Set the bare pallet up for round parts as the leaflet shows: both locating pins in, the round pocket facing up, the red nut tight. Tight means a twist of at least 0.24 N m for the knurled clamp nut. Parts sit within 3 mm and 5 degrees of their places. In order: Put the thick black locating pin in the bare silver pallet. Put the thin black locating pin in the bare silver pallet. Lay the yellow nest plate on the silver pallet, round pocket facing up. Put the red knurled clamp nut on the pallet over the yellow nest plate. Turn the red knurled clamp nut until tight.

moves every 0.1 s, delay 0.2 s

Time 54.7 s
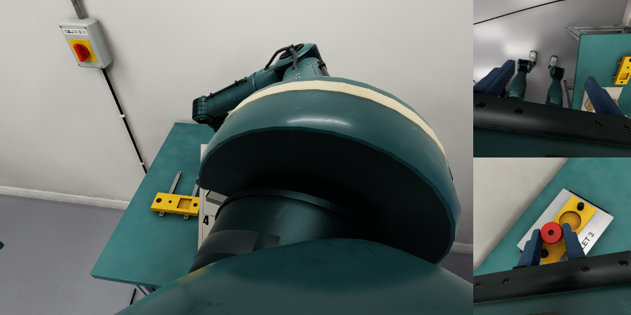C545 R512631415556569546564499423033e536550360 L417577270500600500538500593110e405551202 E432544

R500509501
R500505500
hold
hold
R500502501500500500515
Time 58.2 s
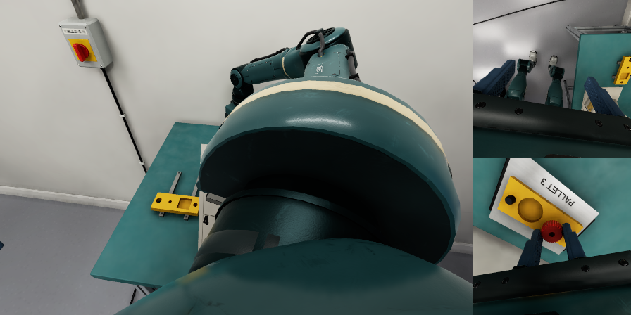C545 R510633413502600501418502443033e547543357 L417577270500600500538500593110e405551202 E432544

R499500497500557501500
R499500498500558501500
R498500499500558501500
R498500499500557502500
R498500499500557502500
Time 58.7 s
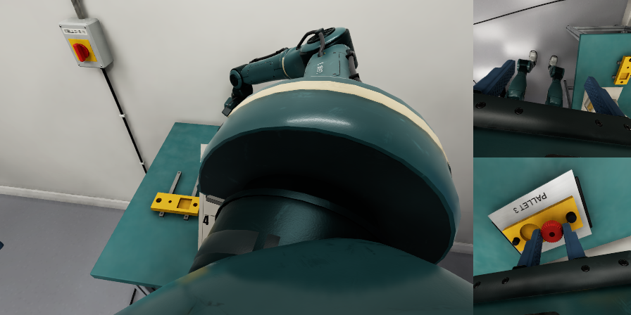C545 R510633413503600501410502543033e547543357 L417577270500600500538500593110e405551202 E432544

R498500500501558502500
R498500500501558501500
R498500501501558501500
R497500501501557501500
R498500502501557501500
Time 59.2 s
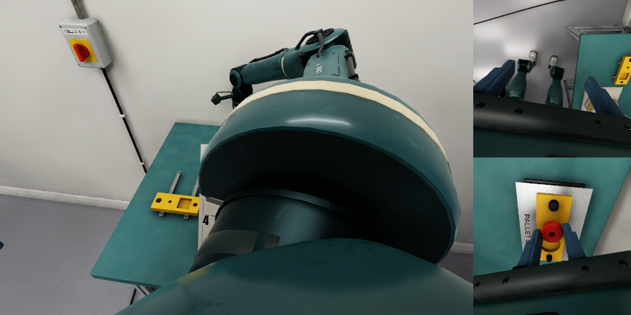C545 R510633413503600500491500600033e547543357 L417577270500600500538500593110e405551202 E432544

R498500502502554501500
R499500501502535501500
hold
R499500501501502500500
hold
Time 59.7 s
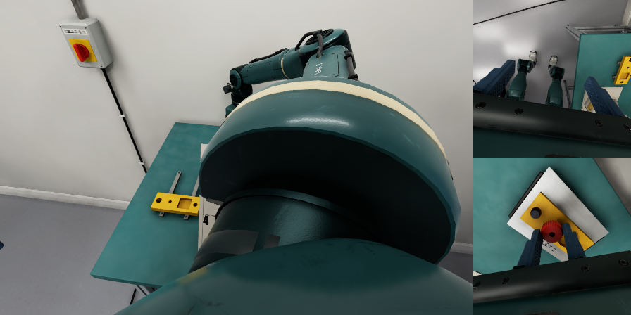C545 R510633413502600500567499575033e547544357 L417577270500600500538500593110e405551202 E432544

hold
R499500501500500500514
R499500501500500500510
hold
R501500500
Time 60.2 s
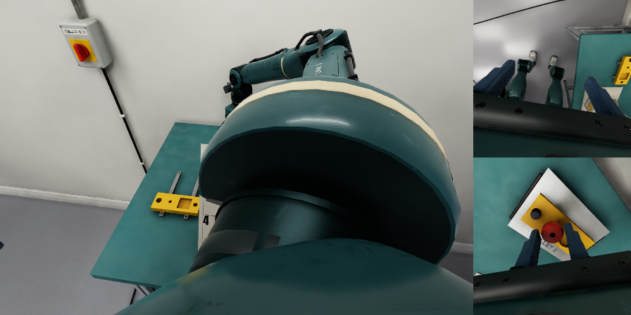C545 R510633413502600500567499574042e547544357 L417577270500600500538500593110e405551202 E432544

R501500500501496500506
R501500500500476500500
R501500500500455499500
R500500500500445499500
R500500500500443499500
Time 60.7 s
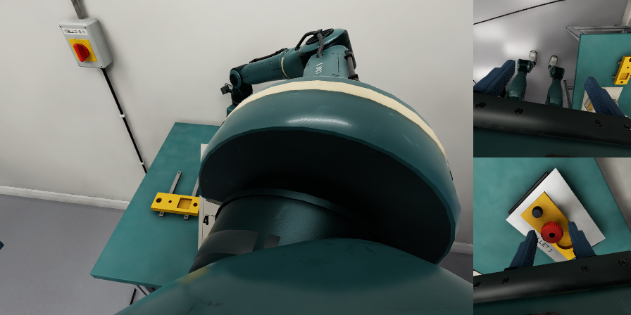C545 R510633413502600500549499587049e547543357 L417577270500600500538500593110e405551202 E432544

R501500500500442499500
R501500500500442499500
R500500500499442499500
R500500500499442499500
R500500500499442499500
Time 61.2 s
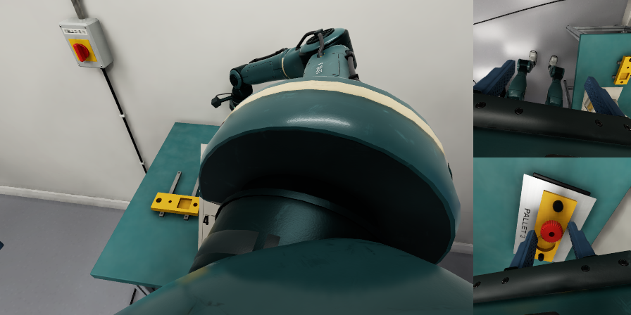C545 R510633413502600501451500587049e547543357 L417577270500600500538500593110e405551202 E432544

R501500500500442500500
R500500500500442500500
R500500500500442499500
R500500499500443499500
R500500499499443499500
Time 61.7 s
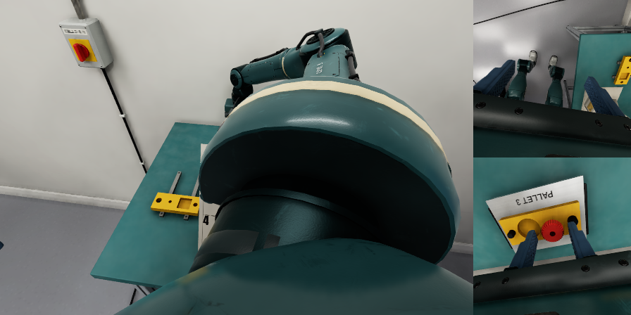C545 R510633413502600501400502501049e547543357 L417577270500600500538500593110e405551202 E432544

R500500500500442499500
R500501500500442499500
R500500500500442499500
R500500500499442499500
R500500500499442499500
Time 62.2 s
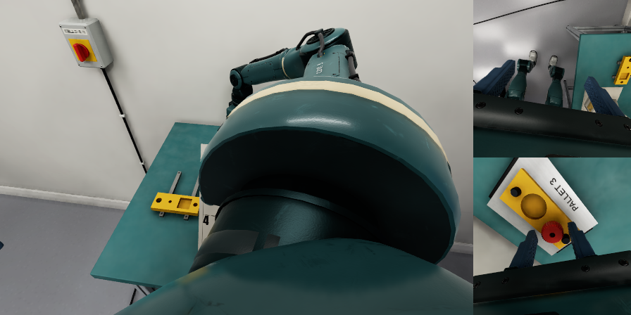C545 R510634413502600501448502415049e547543357 L417577270500600500538500593110e405551202 E432544

R500500500500442499500
R500500500500442500500
R500500500500442500500
R500500501500443499500
R500500500500446499460
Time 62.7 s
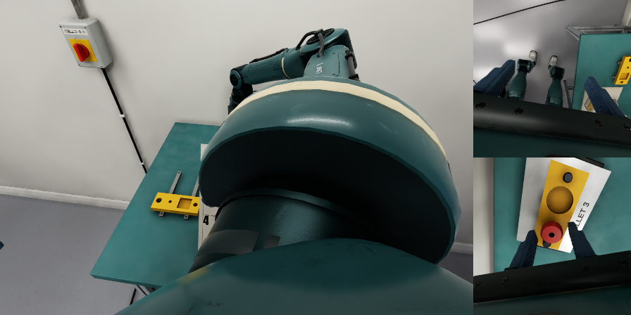C545 R510634413502600500548499412049e547543357 L417577270500600500538500593110e405551202 E432544

R500500500500465499460
R500500500500486500460
R500500500500498500465
hold
hold
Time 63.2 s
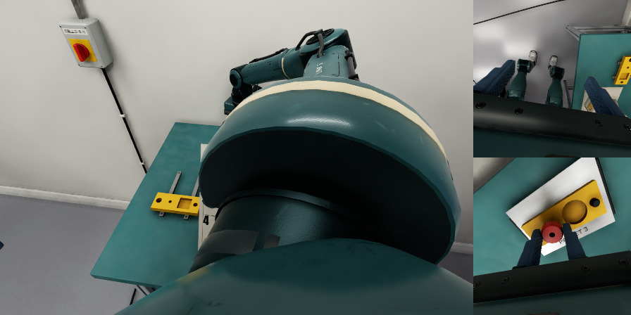C545 R510634413502600500590498457033e547543357 L417577270500600500538500593110e405551202 E432544

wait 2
R501500500500523500500
R501500500500546501500
R501500500500557501500
R500500500501558501500
R500500500501558501500
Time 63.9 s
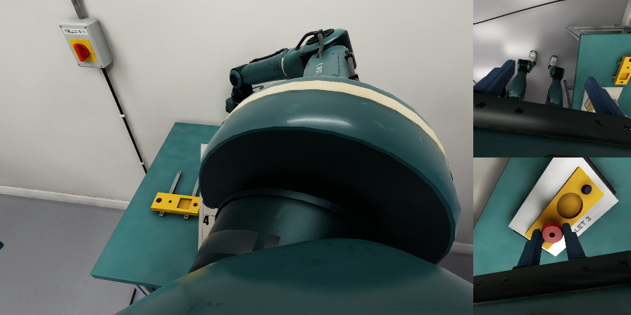C545 R510634413502600500565499424033e547543357 L417577270500600500538500593110e405551202 E432544

R500500500501558501500
R500500500501558501500
R500500500501558501500
R501500501501558501500
R501500501500558501500
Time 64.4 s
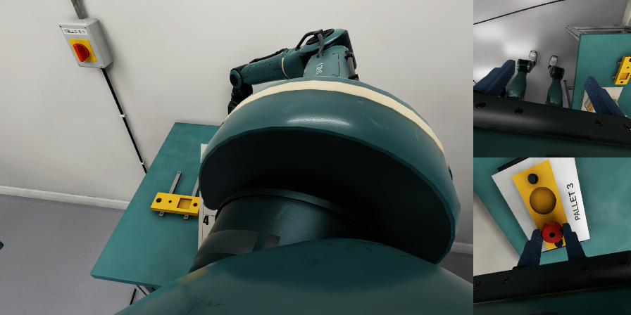C545 R510634413502600500467501406033e547543357 L417577270500600500538500593110e405551202 E432544

R501500501500558500500
R500500501500558500500
R500500501501558501500
R501500501501558501500
R501500501501558501500
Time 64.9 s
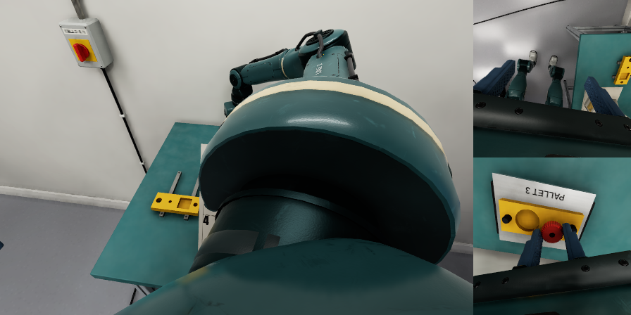C545 R510634413502600500402502481033e547544357 L417577270500600500538500593110e405551202 E432544

R501500501500558501500
R501500501501558501500
R501500501501558501500
R501500500501558501500
R501500500501558501500
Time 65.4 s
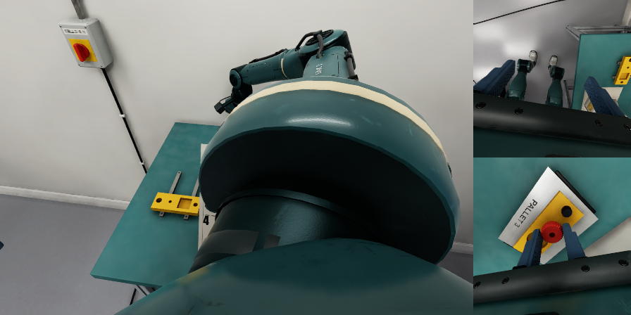C545 R510634413502600500434502575033e547544357 L417577270500600500538500593110e405551202 E432544

R501500500501558501500
R501500500501558500500
R501500500501558500500
R501500500501554500500
R501500500501535500500
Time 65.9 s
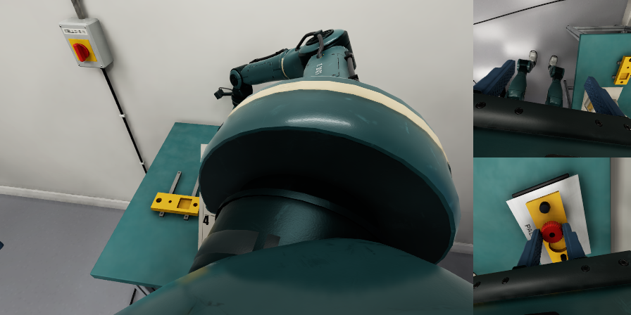C545 R510634413502600500531500595033e547544357 L417577270500600500538500593110e405551202 E432544

hold
hold
hold
R501500500500500500514
R501500500500500500510
hold
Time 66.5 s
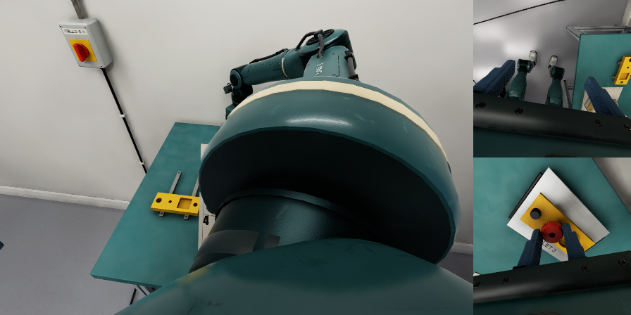C545 R510634413502600500567499574033e547544357 L417577270500600500538500593110e405551202 E432544

hold
R499500500500488499506
R500500500500466499500
R500500500500449500500
R500500500500443500500
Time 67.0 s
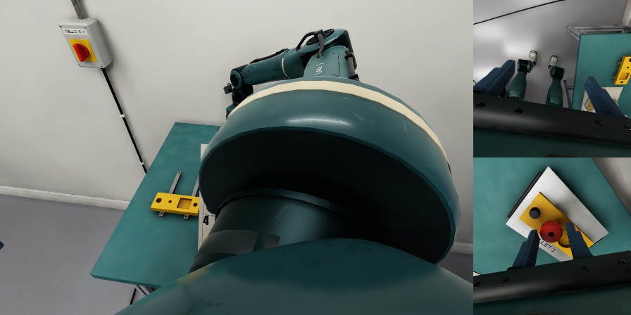C545 R511634413502600500562499578047e547544357 L417577270500600500538500593110e405551202 E432544

R500500500500442499500
R500500500500442499500
R500500500499442499500
R500500500500442499500
R500500500500442499500
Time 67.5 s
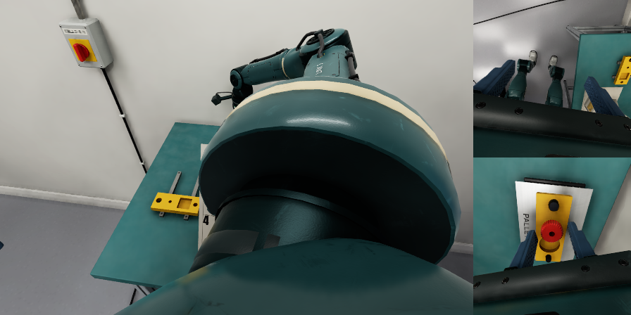C545 R511634413502600501470500595049e547543357 L417577270500600500538500593110e405551202 E432544

R500500500500442499500
R500500500499442499500
R500500500499442499500
R500500500500443499500
R500500500500443500500
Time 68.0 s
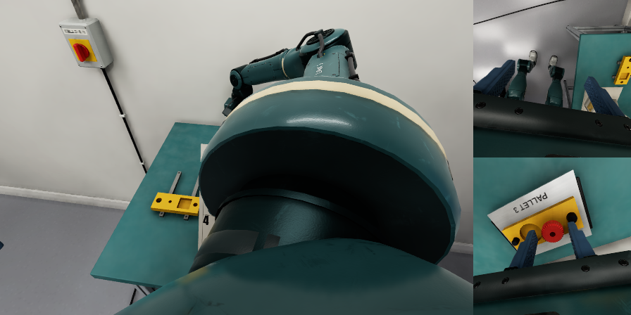C545 R511634413502600500402502522049e547544357 L417577270500600500538500593110e405551202 E432544

R500500500500442499500
R500500500500442499500
R500500500499442499500
R500500500499442499500
R500500500500442499500
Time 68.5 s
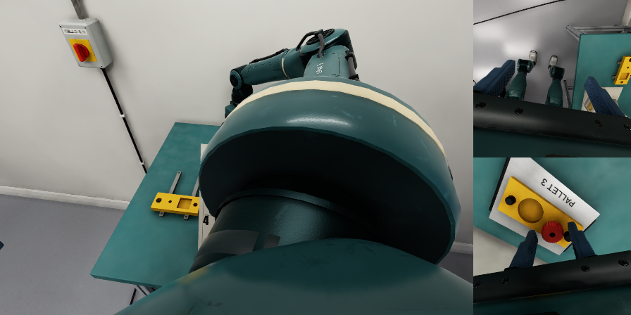C545 R510634413502600501432502427049e547543357 L417577270500600500538500593110e405551202 E432544

R500500500500442499500
R500500500500442499500
R500500500500442500500
R500500500500442500500
R500500500500443499500
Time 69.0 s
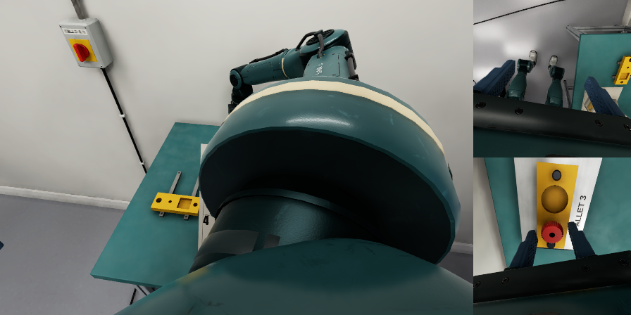C545 R511634413502600500528500404049e547544357 L417577270500600500538500593110e405551202 E432544

R500500500500455499460
R500500500500477499460
R500500500500493500460
R500500500500499500463
hold
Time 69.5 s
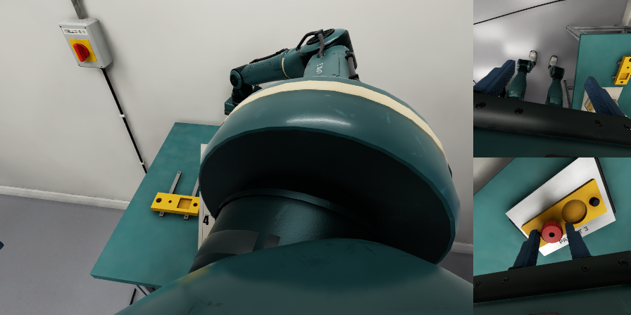C545 R511634413502600501590498455037e547543357 L417577270500600500538500593110e405551202 E432544

hold
hold
hold
R500500500500524500500
R500500500500547501500
R500500500500557501500
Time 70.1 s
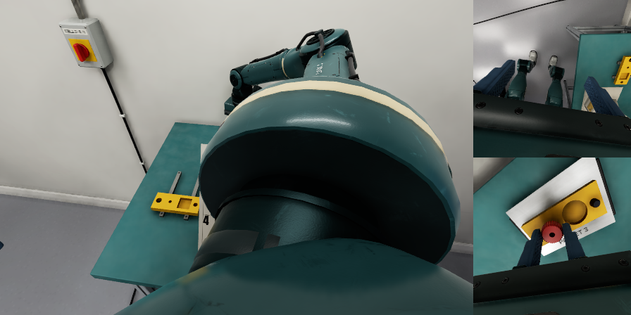C545 R511634413502600501589499454033e547544357 L417577270500600500538500593110e405551202 E432544

R500500500500557501500
R500500500501558501500
R500500500501558501500
R500500500501558501500
R500500500501558501500
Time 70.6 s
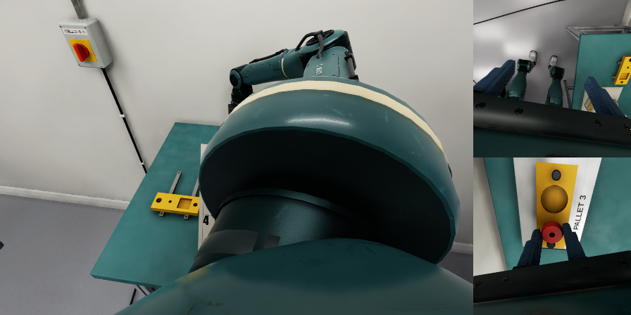C545 R511634413502600500507500400033e547544357 L417577270500600500538500593110e405551202 E432544

R500500500501558501500
R500500501501558501500
R500500501501558501500
R500500501501558501500
R500500501500558501500
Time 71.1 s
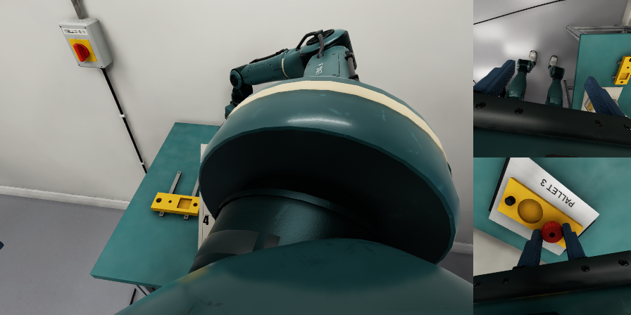C545 R511634413502600500418502443033e547544357 L417577270500600500538500593110e405551202 E432544

R500500501500558501500
R500500501500558501500
R501500501501558501500
R501500501501558501500
R501500501501558501500
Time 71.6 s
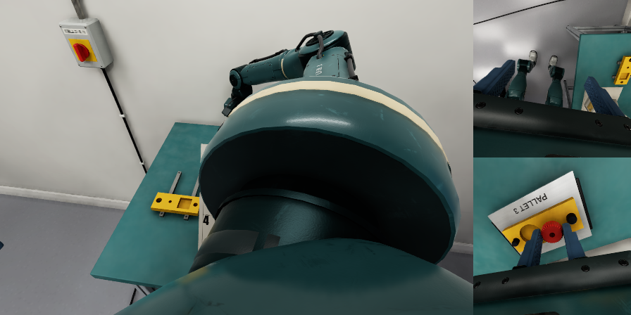C545 R511634413502600500409502542033e547544357 L417577270500600500538500593110e405551202 E432544

R501500501501558501500
R501500500501558501500
R501500500501558501500
R501500500501558501500
R501500500501558500500
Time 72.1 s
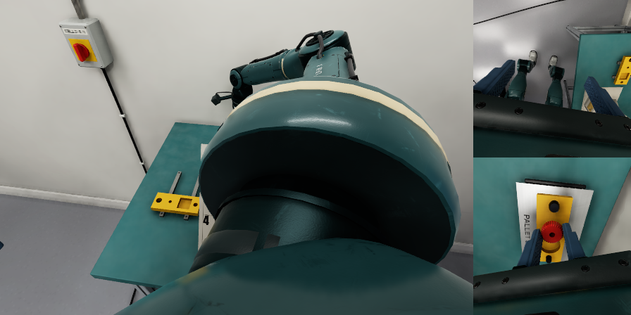C545 R511634413502600500491501600033e547544357 L417577270500600500538500593110e405551202 E432544

R501500500501554500500
R501500500501535500500
hold
hold
R501500500500500499500
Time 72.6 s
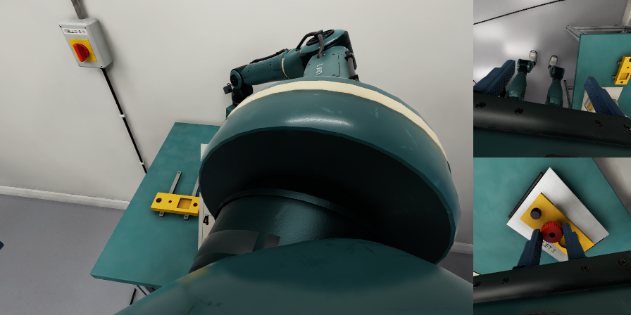C545 R511634413501600500567499574033e547544357 L417577270500600500538500593110e405551202 E432544

hold
hold
R501500500500500500514
R501500500500500500510
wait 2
R499500500500496500506
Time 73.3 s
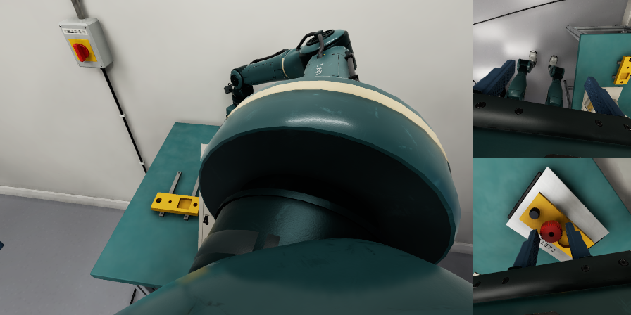C545 R511634413501600500567499574043e547544357 L417577270500600500538500593110e405551202 E432544

R499500500500477499500
R499500500500456499500
R500500500500445499500
R501500500500442500500
R500500500500442500500
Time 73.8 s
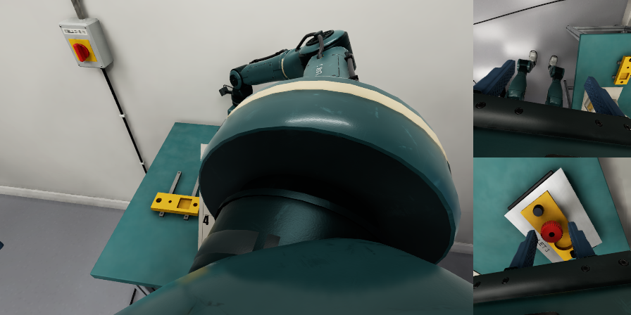C545 R511634413502600500541499591049e547544357 L417577270500600500538500593110e405551202 E432544

R500500500500442499500
R500500499500442499500
R500500500499442499500
R500500500499442499500
R500501500500442499500
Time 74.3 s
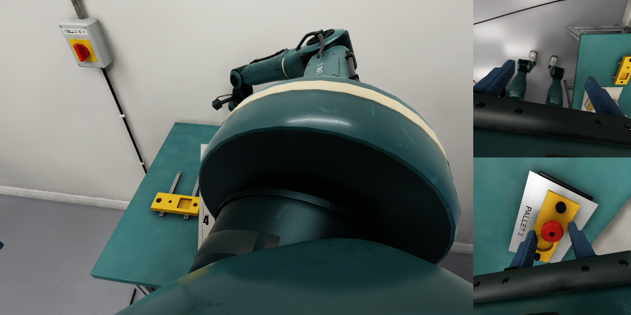C545 R511634413502600501442500581049e547543357 L417577270500600500538500593110e405551202 E432544

R500500500500442499500
R500500500500443499500
R500500500500443499500
R500500500500442499500
R500500500499442499500
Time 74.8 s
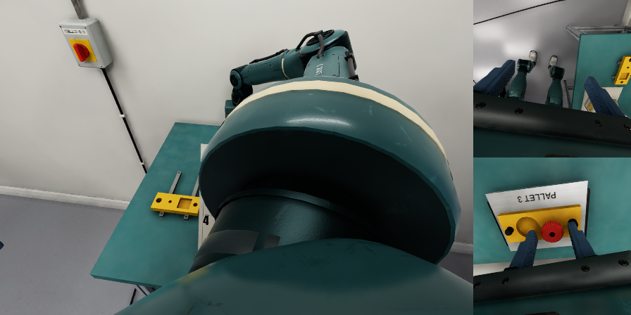C545 R511634413502600500400502491049e547544357 L417577270500600500538500593110e405551202 E432544

R500500500499442499500
R500500500500442499500
R500500500500442500500
R500500500500442499500
R500500501500442499500
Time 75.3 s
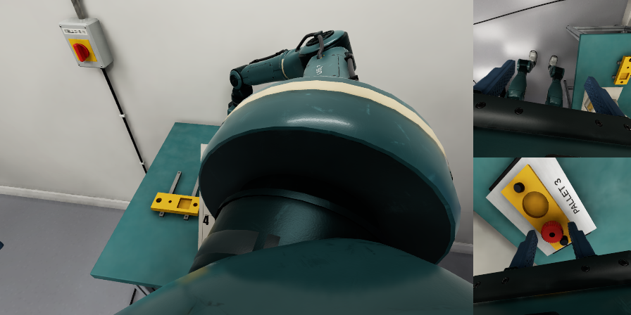C545 R511634413502600500457501410049e547544357 L417577270500600500538500593110e405551202 E432544

R500500500500442499500
R500500500500443499500
R500500500500443499500
R500500500499446499460
R500500500499465500460
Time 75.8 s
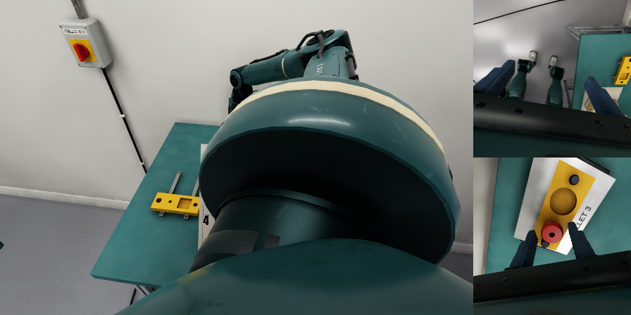C545 R511634413502600501556499417049e547544357 L417577270500600500538500593110e405551202 E432544

R500500500500486500460
R500500500500498500465
hold
hold
hold
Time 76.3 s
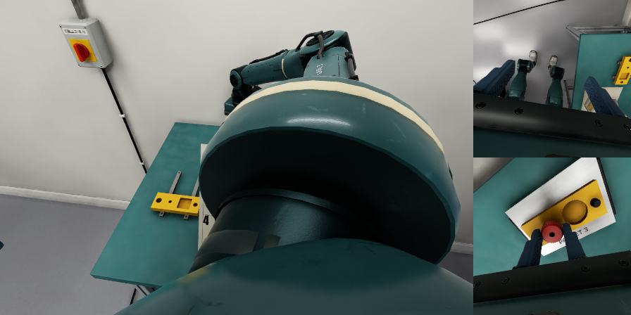C545 R511634413502600500590498456033e547544357 L417577270500600500538500593110e405551202 E432544

hold
R500500500501523500500
R500500500501546500500
R500500500500557501500
R500500500500558501500
R500500500501558501500
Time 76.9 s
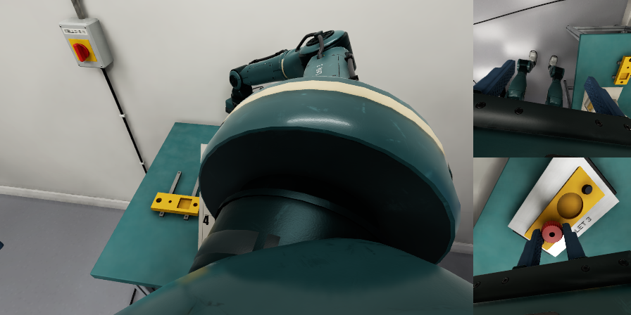C545 R511634413503600500564499423033e547544357 L417577270500600500538500593110e405551202 E432544

R500500500501558501500
R500500500501558501500
R500500500501558501500
R500500500501558501500
R500500500501558501500
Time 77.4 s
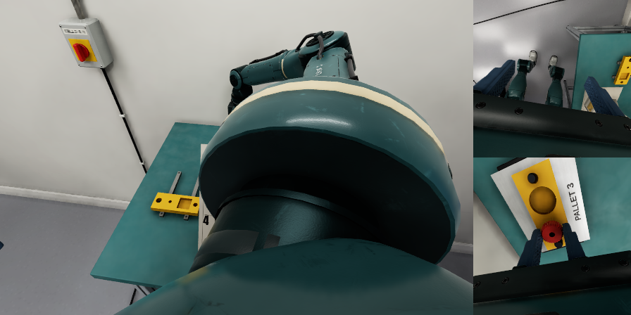C545 R511634413502600500466500406033e547544357 L417577270500600500538500593110e405551202 E432544

R501500500500558501500
R500500500500558501500
R500500500500558501500
R500500500500558501500
R500500500500558501500
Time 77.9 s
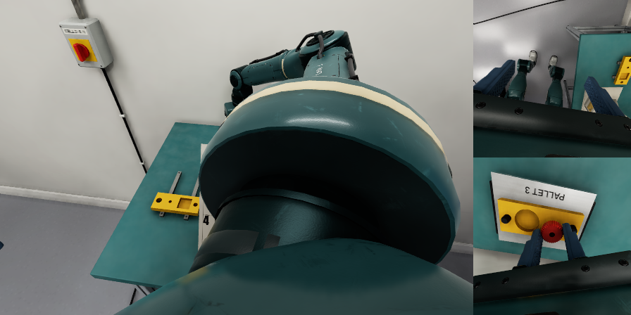C545 R511634413502600500402502481033e547544357 L417577270500600500538500593110e405551202 E432544

R500500500500558501500
R500500500501558502500
R500500500501558502500
R500500500501558501500
R500500500501558501500
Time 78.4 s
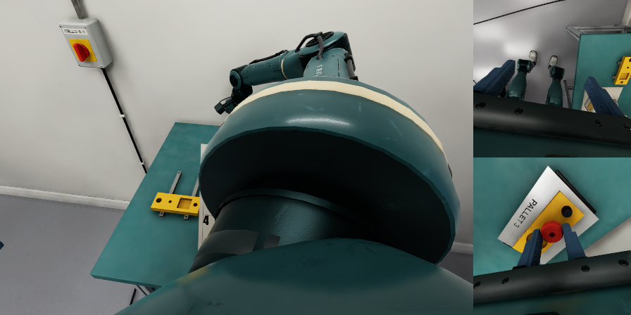C545 R511635413502600500434501575033e547545357 L417577270500600500538500593110e405551202 E432544

R500500500501557501500
R500500500501557501500
R500500500501558500500
R500500500501554500500
R500500500501535500500
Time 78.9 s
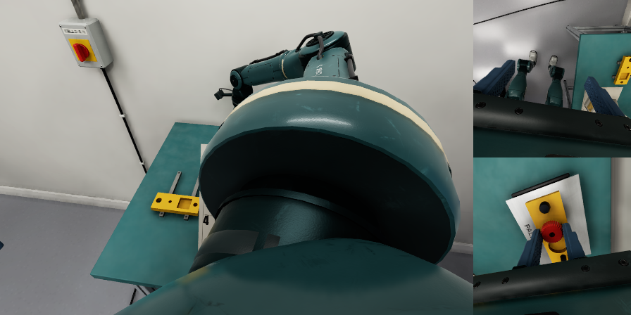C545 R511635413502600500531500595033e547544357 L417577270500600500538500593110e405551202 E432544

R500500500501514500500
hold
hold
R500500500500500500514
R500500500500500500510
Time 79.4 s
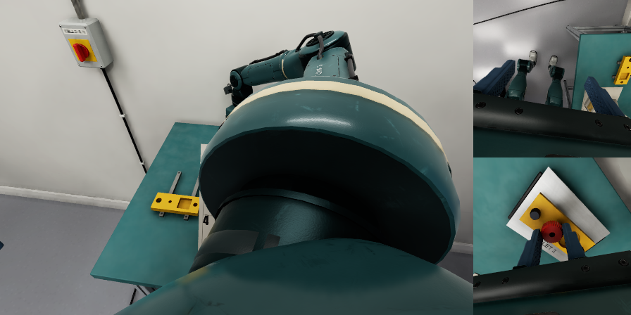C545 R511635413502600500567499574033e547544357 L417577270500600500538500593110e405551202 E432544

hold
hold
R500500500500496500506
R500499500500477500500
R501499500500456499500
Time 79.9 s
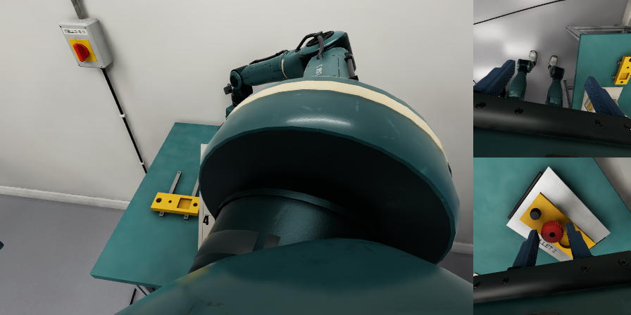C545 R511635413502600500567499574043e547544357 L417577270500600500538500593110e405551202 E432544

R500500500500444499500
R500501500500442499500
R500500500500442499500
R500500500500442499500
R500500501499442499500
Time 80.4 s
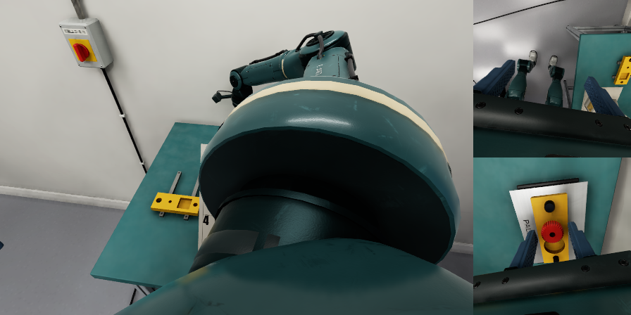C545 R511635413502600500490500600049e547544357 L417577270500600500538500593110e405551202 E432544

R500500500499443499500
R500500500499443500500
R500500500500442500500
R500500500500442500500
R500500500500442499500
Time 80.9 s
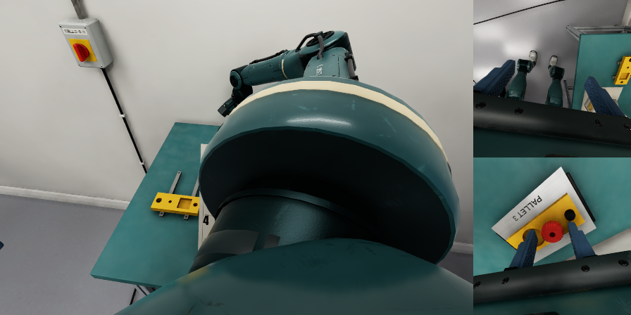C545 R511635413502600500409502542049e547544357 L417577270500600500538500593110e405551202 E432544

R500500500500442499500
R500500500500442499500
R500500500500442499500
R500500500500442499500
R500500500500442499500
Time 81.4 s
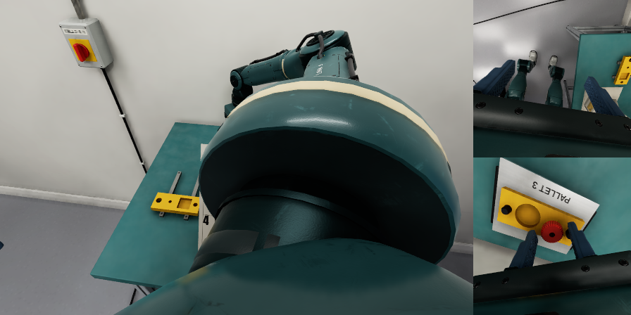C545 R511635413502600500418502443049e547544357 L417577270500600500538500593110e405551202 E432544

R500500500500442499500
R500500500500442499500
R500500500500443499500
R501500500500443499500
R500500500500442499500
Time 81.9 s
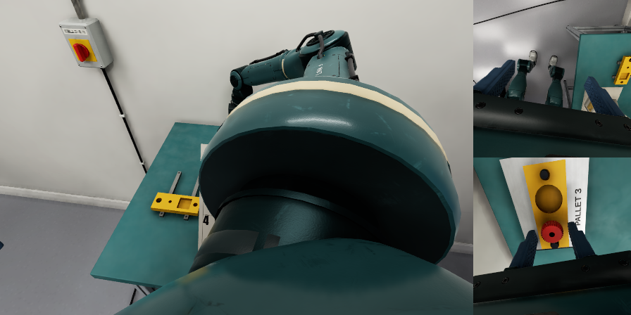C545 R511635413502600501508500400049e547544357 L417577270500600500538500593110e405551202 E432544

R500500500500442499500
R500500500499446499460
R500500500500465499460
R500500500500486500460
R500500500500498500463
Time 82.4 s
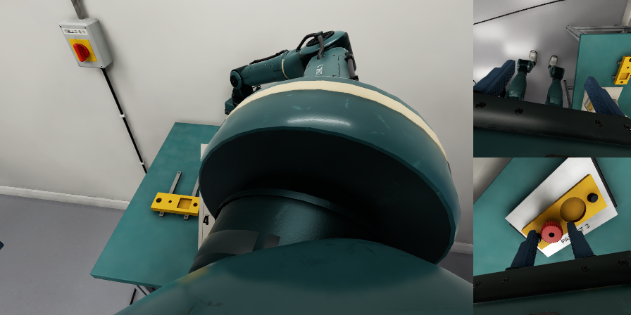C545 R511635413502600500587498452042e547544357 L417577270500600500538500593110e405551202 E432544

hold
hold
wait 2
R500500500500525500500
R500500500500549501500
R500500500500561501500
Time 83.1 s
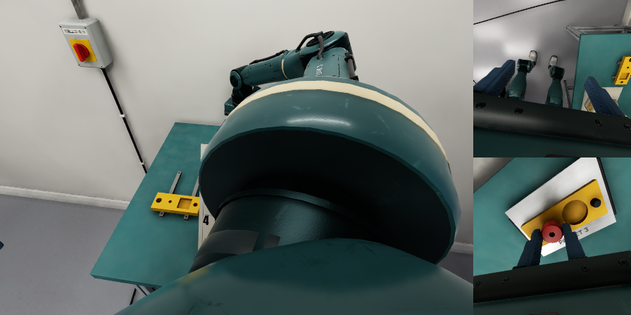C545 R511635413502600500589498454033e547544357 L417577270500600500538500593110e405551202 E432544

R500500500501561501500
R500500500501562501500
R500500500501562501500
R500500500501562501500
R500500500501562501500
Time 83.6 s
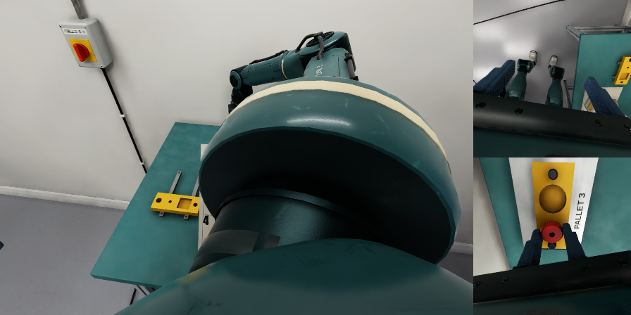C545 R511635413502600500500500400033e547545357 L417577270500600500538500593110e405551202 E432544

R501500500501562501500
R501500500500562501500
R501500500500561501500
R500500500500562501500
R500500500500562501500
